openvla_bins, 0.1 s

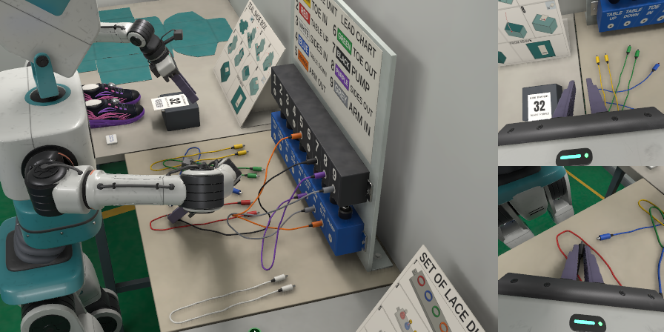R -199 135 1837, -56 45 70, 48 -52 71, 12. L -172 -214 2056, 50 61 61, 27 56 -79, 26. Base. Camera 2047, -2 -81 -58

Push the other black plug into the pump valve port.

128 123 124 128 128 128 1 128 128 128 128 128 128 51 128 128 128
